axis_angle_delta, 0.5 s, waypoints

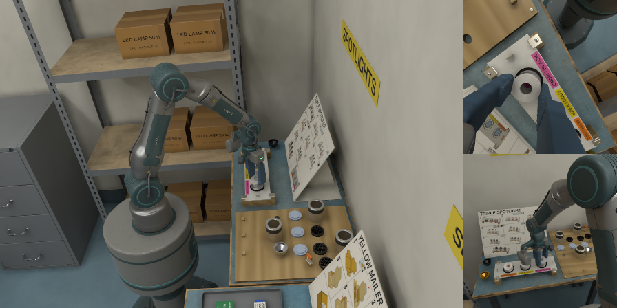R 438 159 75, -1 -1 -100, -59 80 0, 47. Base. Camera 389 -1159 1183, -2 80 -60, 99 -5 -10

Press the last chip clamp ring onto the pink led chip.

position: 0.2 0.1 -1.0; rotation: -0.75 0.67 0.01 4.8; gripper: 3.8
base: 0.0 0.0 0.0
